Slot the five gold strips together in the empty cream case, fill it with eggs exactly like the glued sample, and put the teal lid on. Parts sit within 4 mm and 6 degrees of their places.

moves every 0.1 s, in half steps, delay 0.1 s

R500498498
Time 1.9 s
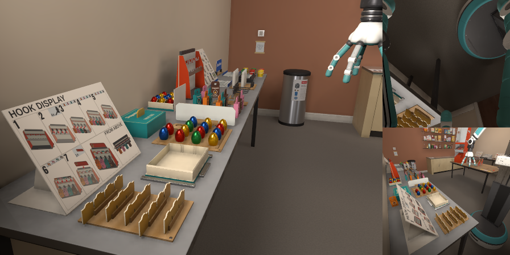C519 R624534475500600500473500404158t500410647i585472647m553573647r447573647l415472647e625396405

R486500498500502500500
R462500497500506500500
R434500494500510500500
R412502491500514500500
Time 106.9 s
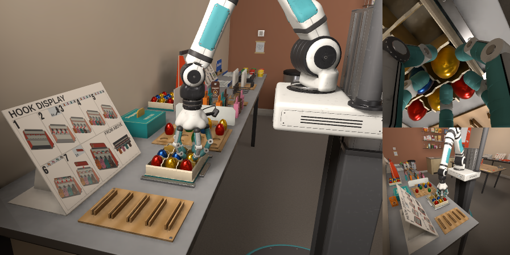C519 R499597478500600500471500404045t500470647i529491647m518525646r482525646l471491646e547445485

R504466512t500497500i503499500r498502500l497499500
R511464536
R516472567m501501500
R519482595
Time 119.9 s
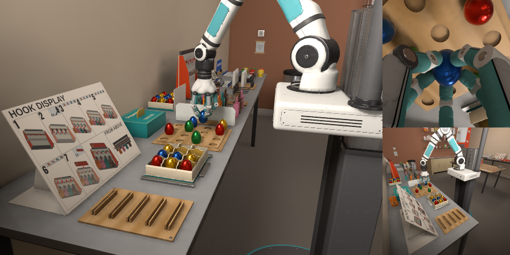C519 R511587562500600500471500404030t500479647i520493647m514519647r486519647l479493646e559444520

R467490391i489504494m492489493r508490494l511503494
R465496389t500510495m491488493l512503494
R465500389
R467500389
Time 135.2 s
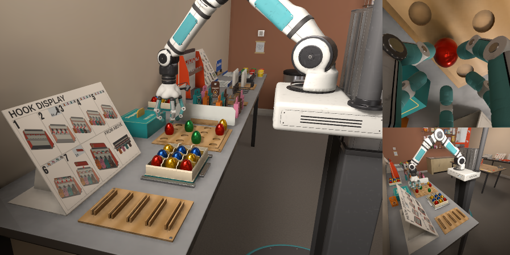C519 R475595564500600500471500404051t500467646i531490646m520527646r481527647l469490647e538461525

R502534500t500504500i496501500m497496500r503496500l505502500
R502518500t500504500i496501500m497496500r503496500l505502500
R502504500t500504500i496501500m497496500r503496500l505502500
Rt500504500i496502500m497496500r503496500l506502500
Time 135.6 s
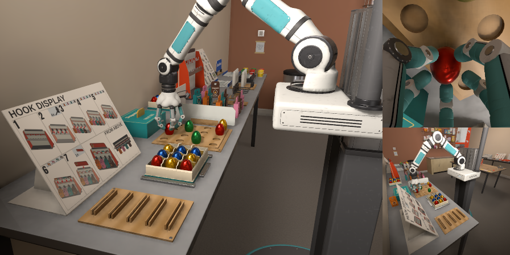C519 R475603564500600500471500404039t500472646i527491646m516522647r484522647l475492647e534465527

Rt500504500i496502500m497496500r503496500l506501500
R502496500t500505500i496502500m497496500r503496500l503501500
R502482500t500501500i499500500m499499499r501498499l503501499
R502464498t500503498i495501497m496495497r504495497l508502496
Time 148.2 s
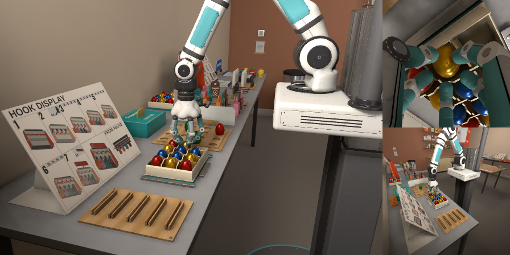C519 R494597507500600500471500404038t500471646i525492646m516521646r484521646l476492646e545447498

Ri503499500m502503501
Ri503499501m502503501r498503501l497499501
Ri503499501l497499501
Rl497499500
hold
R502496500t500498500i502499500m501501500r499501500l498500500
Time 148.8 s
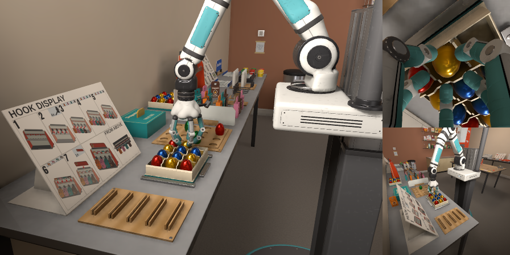C519 R494597507500600500471500404044t500470646i529491647m518524647r482524647l472491647e545447498

R502484502t500497500i503499500m502503500r498503500l497499500
R506472506
R517468523m501502500
R531470545
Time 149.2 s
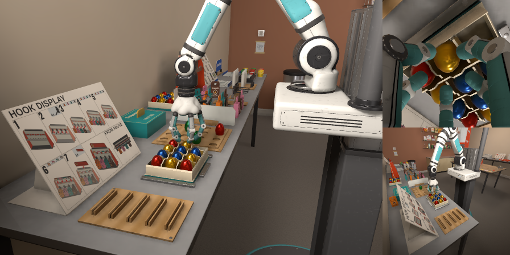C519 R495594507500600500471500404049t500467646i531490647m519526647r481526647l469490647e548445498

R542480565
R552490580
R557496590
R563498594
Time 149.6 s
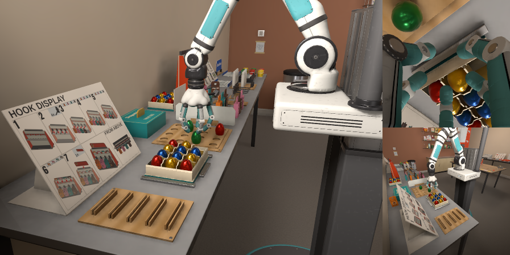C519 R504590523500600499471499404051t500467646i532490647m520527647r480527647l468490647e555442503

R563498596
R563498596
R563500594
R561500592
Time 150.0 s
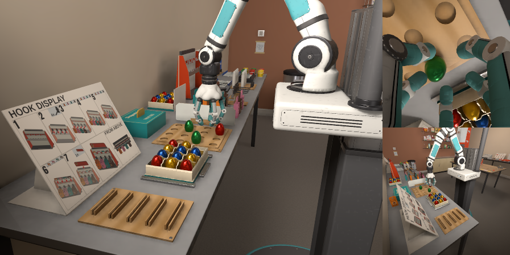C519 R516590541500600499471499404051t500467646i532490647m520527647r480527647l468490647e561441512

R556504584
R546508571
R532516551
R521518531
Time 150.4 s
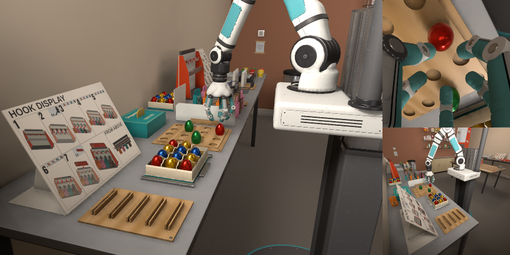C519 R527591560500600499471499404051t500467646i532490647m520527647r480527647l468490647e565442520

R510512514
hold
hold
R502498498
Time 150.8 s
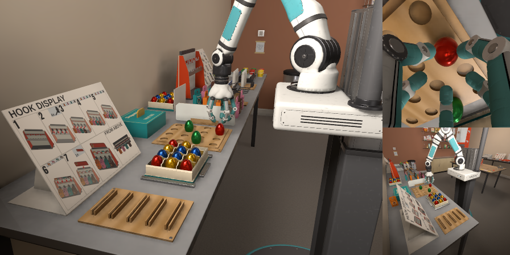C519 R530594564500600500471500404051t500467646i532490647m520527647r480527647l468490647e564444524

hold
hold
hold
R500500498
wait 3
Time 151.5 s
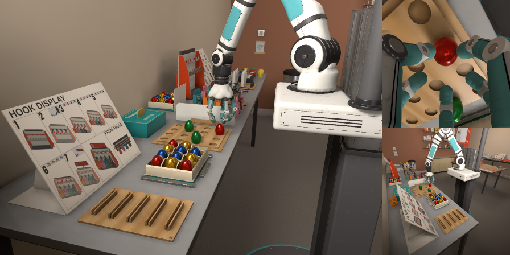C519 R530594564500600500471500404051t500467646i532490647m520527647r480527647l468490647e564444524

R504518500t500503500i496502500m498497500r502497500l503501500
R504536500t500504500i494502500m497496500r503495500l505502500
R502540500t500504500m497496500
R502534500t500504500i494502500m497496500r503495500l505502500
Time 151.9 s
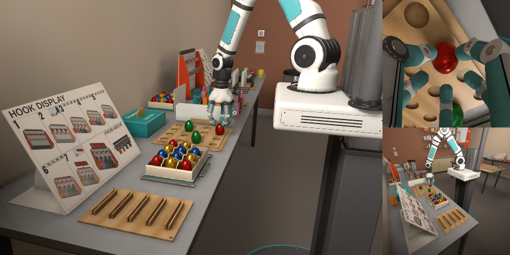C519 R530599564501600500471500404044t500470646i528491647m518525647r482524647l471491647e562446527

R502520500t500504500i494502500m497496500r504495500l505502500
Rt500504500i494502500m497496500l505502500
Rt500504501i494502500m497496500r504495500l505502500
Rt500504500i498500499m497495499r504495499l505502499
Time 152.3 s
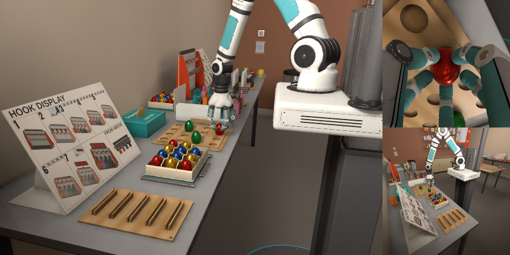C519 R530603564501600500471500404035t500474646i523493647m515521647r485520647l476492647e559449530

R502496498t500500499m497495500r501499499l500500499
R502482498t500503499i494502498m498498499r503496498l503501499
R500466498t500506498i489504496m495495497r505493496l508502497
R500446494t500510496i486505494m493492494r508489494l513504494
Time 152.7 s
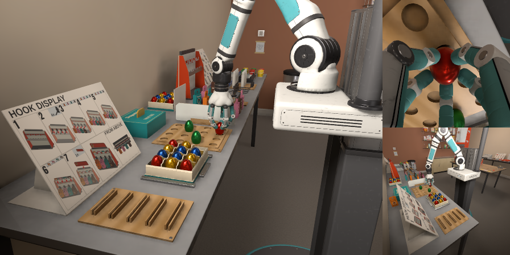C519 R530601564500600500471500404031t500475647i522493647m514518648r486519647l477493647e560448529

R496434484t500510495i485505492m492490493r509488493l515504493
R485432458i486504493r509488493l514504493
R472442429t500509496m493490494
R463464407
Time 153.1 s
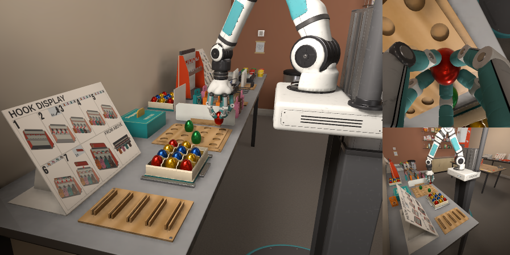C519 R528587557500600500471500404029t500477646i520494647m513517646r487518647l478493647e567441518

R459484395
R457496391
R457500391
R457500393
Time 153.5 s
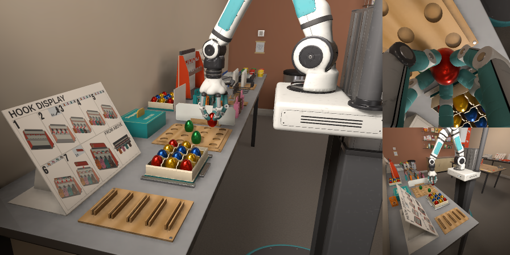C519 R520583537501600501471501404029t500477646i520493647m513517646r487518647l478493647e568437506

R459500395
R463506403
R467512413
R474526431
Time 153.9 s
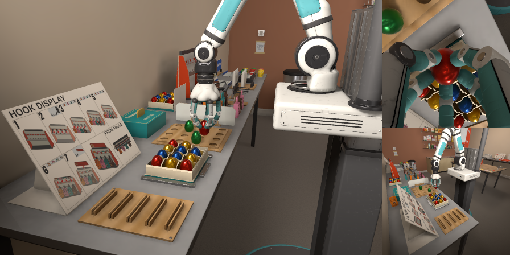C519 R510584512501600501471501404029t500477646i520493647m513517646r487518647l478493647e565437498

R481540451
R489544476
R496542494
R502534502
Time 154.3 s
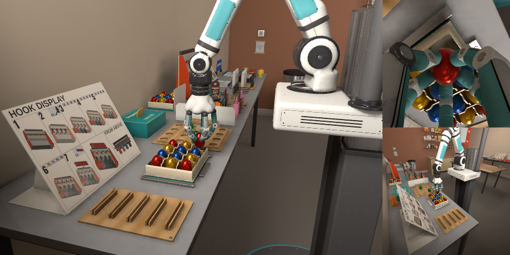C519 R506593502501600500471501404029t500477646i520493647m513517646r487518647l478493647e556440495

R504524502
R502512500
R502502500
hold
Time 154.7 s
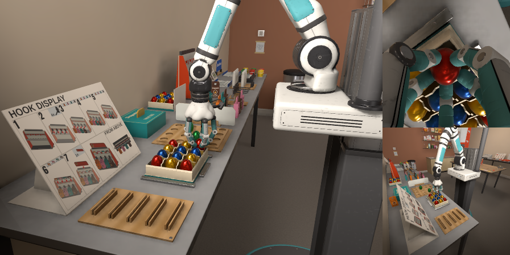C519 R506598502501600500471500404029t500477646i520493647m513517646r487518647l478493647e550443496

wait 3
R502498502
R502498504i487504494m492491494r508488493l514503493
hold
hold
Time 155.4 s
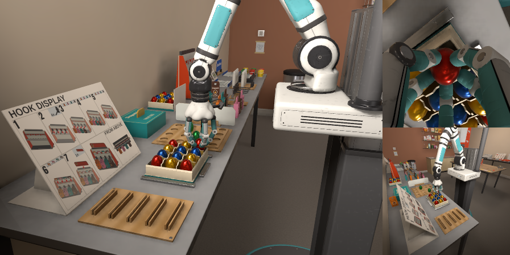C519 R506597503500600500471500404029t500477646i520493647m513517646r487518647l478493647e550443496

hold
Rt500497499i502499500m501502500r499502500l498499500
hold
Rt500497499i502499500m502502500r499502500l498499500
Rt500496500i502499500m502502500r499502500l498500500
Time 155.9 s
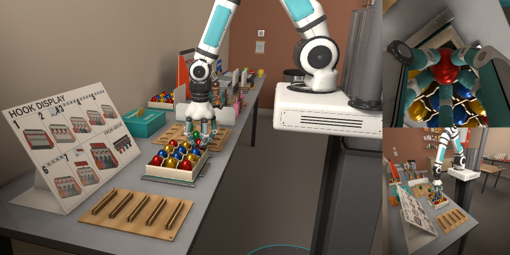C519 R506597503501600500471500404031t500475646i521493648m513518646r486519647l477493647e550443497

Rt500496501i502499500l498499500
Ri502499500m501502500r499502500l498499500
Ri502500500m501502500r499502500l498499500
Ri502500500m501502500r499502500l498499500
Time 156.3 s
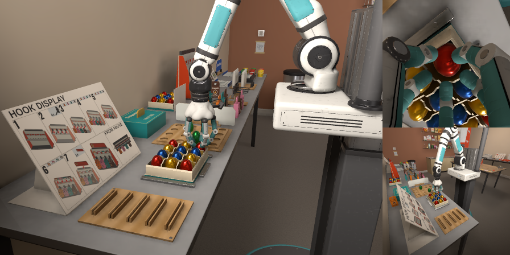C519 R506597503500600500471500404038t500470646i524492647m515521646r485521647l474492647e550443497

Ri502500500m502502500r499502500l497499500
Ri502499500m502502500r499502500
Ri502499500m502502500r499502500
Ri502499500m501502500r499502500
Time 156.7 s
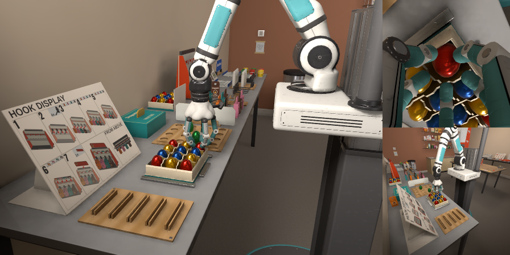C519 R506597503500600500471500404042t500470647i526492647m517523646r484523647l472491647e550443497

Ri502499500
Ri502499500
hold
R504496500t500499500i502500499m501501500r499501499l499500500
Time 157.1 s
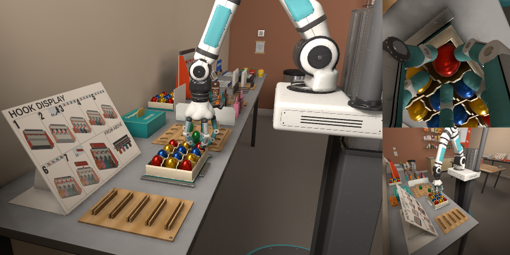C519 R506597503500600500471500404044t500470647i528491647m518524646r483525647l471491647e550443497

R504480500t500497500i503499499m502502500r498502499l497499500
R502462502500504500500t500497500
R496444512500512500500
R485434528500522500500
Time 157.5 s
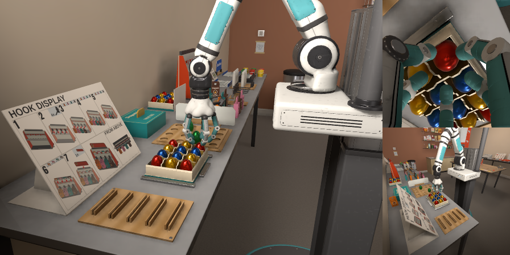C519 R506595503500600500471500404047t500468647i530490647m519526646r482526646l470490647e554441496

R464444553500532500500
R446460576500540500500
R435480590500546500500
R433494596500548500500
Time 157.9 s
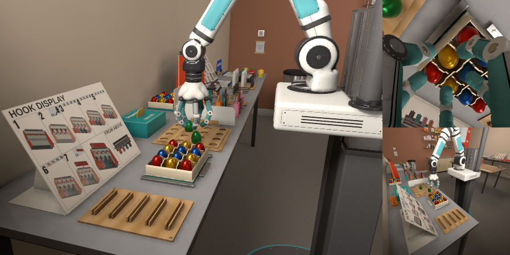C519 R499582513500600500449500414050t500467647i531490647m520527646r481527646l468490647e560439499

R433498596500548500500
R435498596502550500500
R435498596502552500500
R435498594502552502500
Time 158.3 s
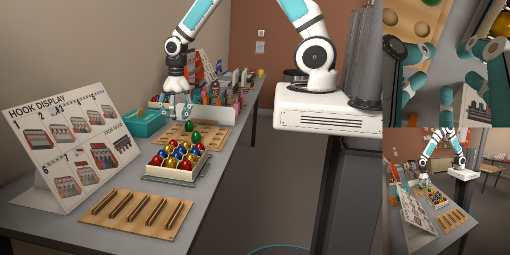C519 R483581534501600500421500439050t500467647i531490647m520527646r481527646l468490647e549446508

R433498594502552502500
R433498594500552500500
R433500596500550500500
R433500596502548502500
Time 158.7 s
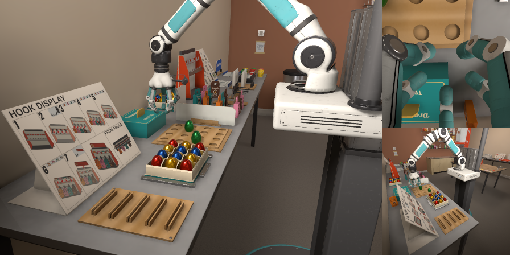C519 R468581555501600499403501475050t500467647i531490647m520527646r481527646l468490647e539456518

R435498594502548502500
R435498592502544502500
R440502582502538502500
R450504571502532502500
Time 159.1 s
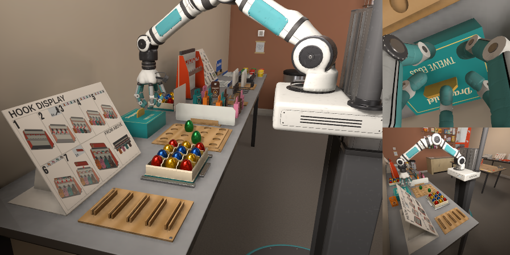C519 R452581576501600499401501511050t500467647i531490647m520527646r481527646l468490647e530472529

R464510553502522502500
R477514533500514502500
R490508516500508500500
hold
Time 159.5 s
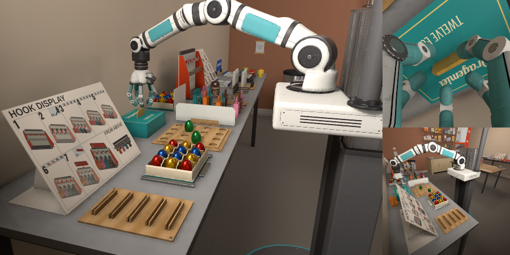C519 R443584588500600499404501529050t500467647i531490647m520527646r481527646l468490647e524488535

R502498498502500502500
R502498498
hold
hold
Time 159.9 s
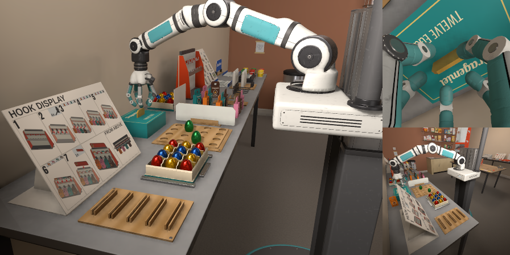C519 R443584588500600500405500530050t500467647i531490647m520527646r481527646l468490647e524489535

hold
hold
R500498498
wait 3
R502518498t500504500i497501500m498498500r501498500l504501500
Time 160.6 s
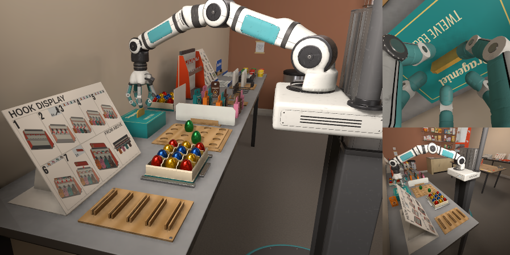C519 R443584588500600500405500530050t500467647i531490647m520527646r481527646l468490647e524489535

R500538498500498500500t500505500i495502500m497496500r502497500l505502500
R500544498t500505500l505502500
R502536498t500505500i495502500m497496500r503497500l506502499
R502520500t500505500i495502500m497496500r503497500l506502499
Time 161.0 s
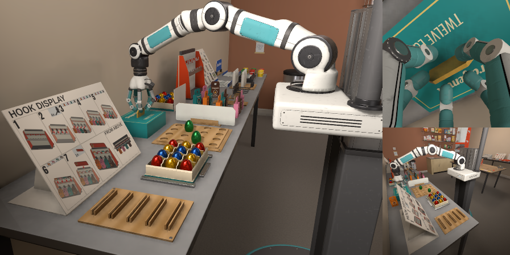C519 R442590588500600500404500529044t500471647i528491647m518524647r482525646l471491647e523493536

Rt500505500i495502500m497496500r502497500l505502500
Rt500505500i495502500m497496500r502496500l504501500
Rt500505500i495502500m497496500r502496500l504501500
Rt500505500i495501500m497496500r503496500l505501500
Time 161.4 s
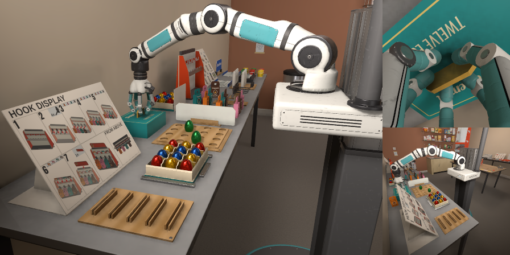C519 R442594588500600500404500529033t500477647i522493647m514519647r485521646l478493647e522494536

R502498498t500505500i495501500m497496500r503497500l505501500
Rt500505500i495501500m497496500r503496500l505502500
Rt500505500i495502500m497495500r503496500l505502500
Rt500505500i494502500m497495500r503496500l505502500
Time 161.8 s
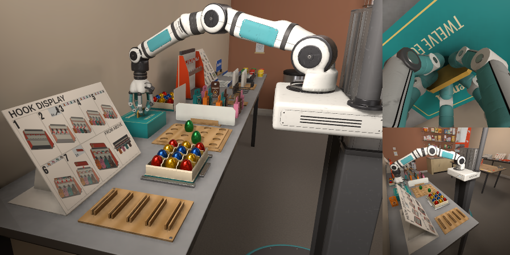C519 R442594588500600500404500529022t500483647i517494647m511515647r488517646l483494647e523494536

Rt500505500i494502499m500500499r503496500l506502500
Rt500505500i493503499m500500499r503496500l506503499
Rt500506500i493503499r500500499l507503499
Rt500506499i493503499l507503499
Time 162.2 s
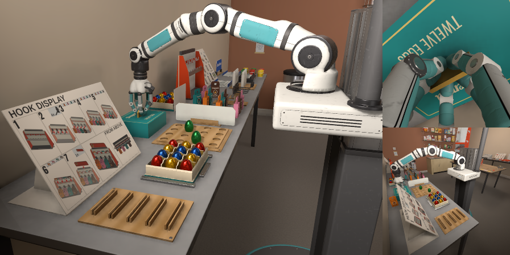C519 R442594588500600500404500529015t500489647i513495648m510515647r490514647l487495648e523494536

Rt500506499i491504500r499500499l509503501
Rt500504498i491503499m498496498r502496499l509503499
Rt500505497i491502494m497493497r504493498l508502494
R502496500r504493497l507502492
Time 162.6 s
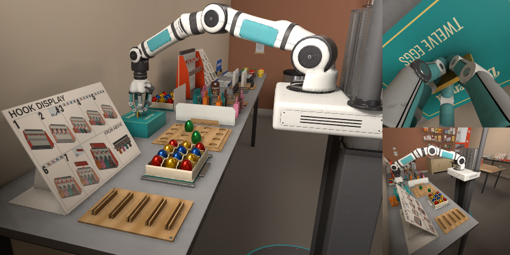C519 R442594588500600500404500529015t500491649i510497651m510516647r490516647l489497652e523494536

R502484500
R502466500i493503494
R502446498t500504497i493503495
R506432496l507503496
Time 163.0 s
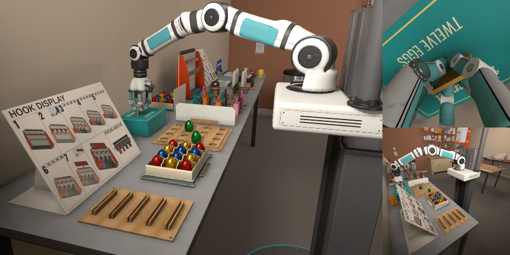C519 R442591588500600500404500529012t500492647i511497649m510515647r491515647l489496648e523492536

R515418482i493503496
R525416465l506503496
R542438441
R554466426i494503496
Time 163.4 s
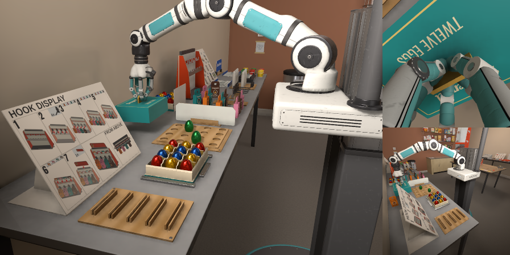C519 R445575584500600500404500529013t500492647i511497648m510515647r491515647l489496648e527479532

R559482412i494504496
R563492402
R565498396l505503496
R563498394
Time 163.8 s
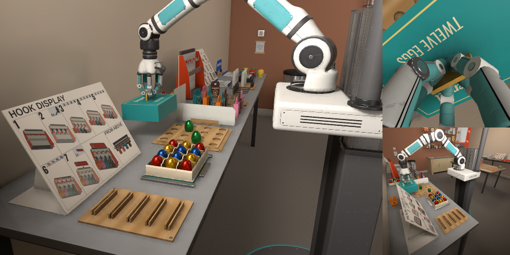C519 R458570566500600500404499529013t500492647i511497648m510515647r491515647l489497648e537459521

R559498392i495504496
R555498392t500503498l505504497
R553498390
R549498387
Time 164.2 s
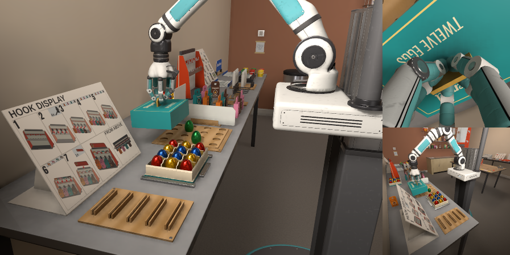C519 R471570542500600501404499529012t500492646i511497648m510515647r491515647l489497647e547447510

R547498387t500503498
R543498387i495504497
R539498387498498500500
R535498387l504504497
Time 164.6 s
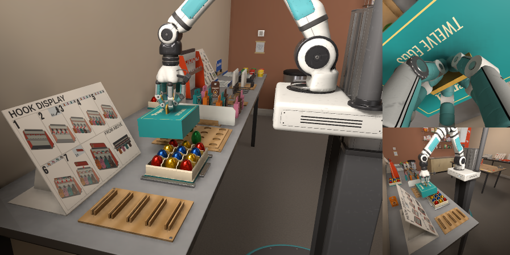C519 R480570520500600501404500529013t500492646i511497648m510515647r491515647l489497647e557440499

R531500395
R525504409
R520510431i496504497
R513516454
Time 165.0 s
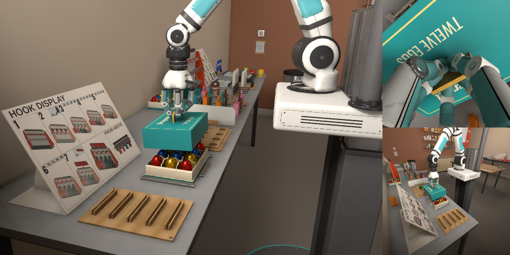C519 R488570496500600501404499528013t500492646i511497648m510515647r491515647l489497647e562437491

R507514478
hold
Ri496505497
Rt500502498
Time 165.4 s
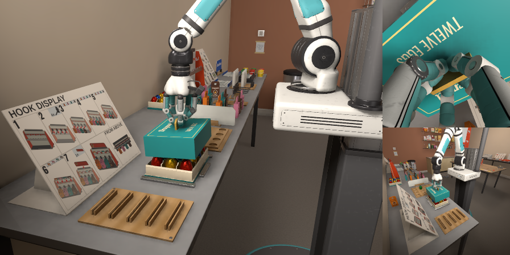C519 R490573487500600500404500528013t500492646i511497648m510515647r491515647l489497647e562438489

R502498500
Rl503504497
hold
hold
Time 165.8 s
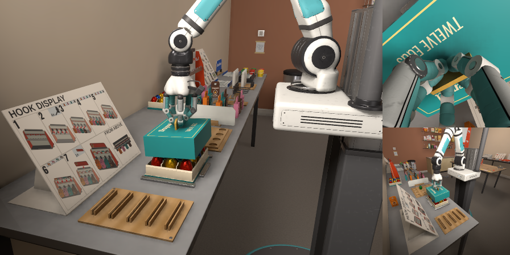C519 R490574487500600500404500528013t500491645i511497647m510515647r491515647l489497647e561438489

hold
hold
Ri497505497
hold
hold
